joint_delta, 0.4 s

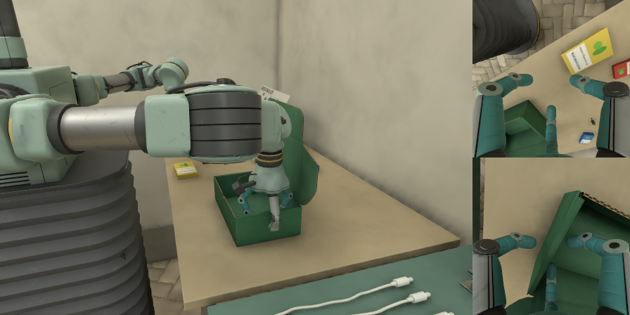R joints 94 31 -106 94 -114 91 133, 525 -156 51, 0 0 -100, 15 99 0, 52, tips 0 -34 135, 29 17 135, -29 17 135. L joints 93 56 -84 132 -123 117 128, 369 239 141, 0 0 -100, 0 100 0, 67, tips 0 41 143, 36 -20 143, -36 -21 143. Torso joints 313. Base. Camera 287 -734 441, 26 90 -34, 96 -28 -3

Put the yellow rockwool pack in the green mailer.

R522502504506511519491501t500499501i500500500m500500500 L500500500500500500500501t500500500i500500500m500500500 B500500500
